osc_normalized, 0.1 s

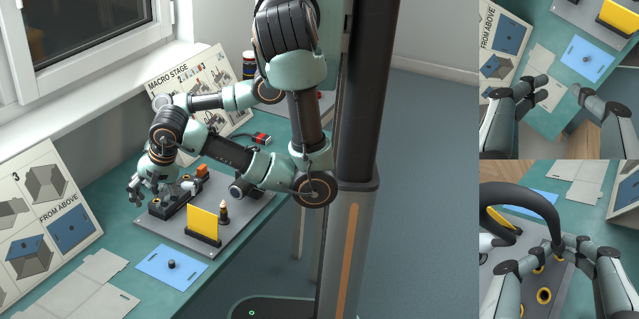R 420 -51 823, 2 74 -67, 100 -6 -3, 10, tips 0 -16 145, 12 12 146, -12 10 145. L 364 200 964, 29 -16 -94, -96 -1 -29, 30, tips 0 24 145, 12 -22 147, -12 -23 147. Base. Camera 66 1192 1744, 8 -83 -55, -100 -9 0

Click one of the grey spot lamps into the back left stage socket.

[0.000, 0.005, -0.019, -0.028, -0.016, -0.013, 1.00, 0.000, 0.000, 0.000, 0.000, 0.000, 0.000, 0.000, 0.000, 0.000, 0.000, 0.000, 0.000, 0.000, 0.000, 0.000, 0.53, 0.000, 0.000, 0.000, 0.000, 0.000, 0.000, 0.000, 0.000, 0.000, 0.000, 0.000, 0.000]
